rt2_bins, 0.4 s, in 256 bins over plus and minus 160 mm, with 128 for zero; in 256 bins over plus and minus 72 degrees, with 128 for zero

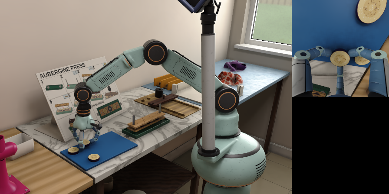R 389 460 17, 0 0 -100, 36 93 0, 46, tips 0 -32 135, 26 15 134, -26 14 133. Base. Camera -595 1218 721, 60 -72 -36, -75 -65 5

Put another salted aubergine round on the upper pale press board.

0 125 107 187 128 128 127 200 128 128 128 128 128 127 128 128 128 128 128 128
